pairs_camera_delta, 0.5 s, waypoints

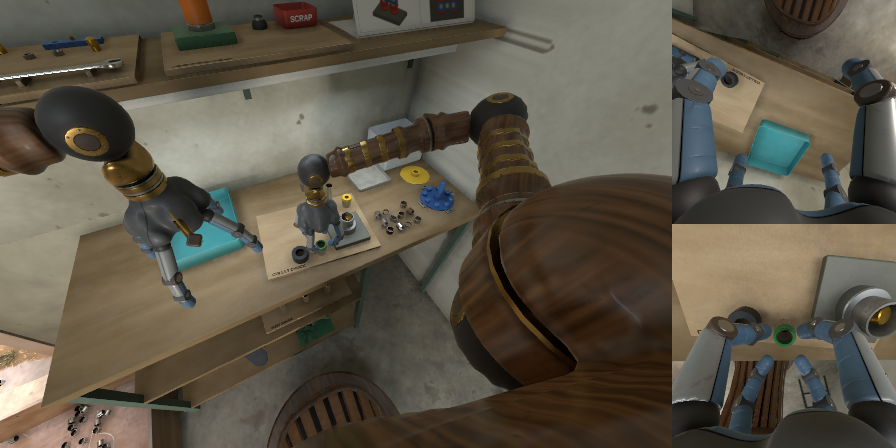R -53 49 811, 0 63 77, 94 25 -21, 56, tips 0 -38 179, 38 0 179, 0 37 179, -37 0 178. L -278 53 509, 4 60 80, 4 80 -60, 195, tips 0 110 179, 110 0 179, 0 -110 179, -110 0 179. Camera 755, 0 -63 -77

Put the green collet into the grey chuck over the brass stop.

R: position x=+0 y=+20 z=+25 rotation rx=+0.1 ry=+0.0 rz=+0.0 grip=+1 thumb thumb_x=+0 thumb_y=+0 thumb_z=+0 index index_x=+0 index_y=+0 index_z=+0 middle middle_x=+0 middle_y=+1 middle_z=+0 ring ring_x=+0 ring_y=+0 ring_z=+0 | L: position x=+0 y=+0 z=+0
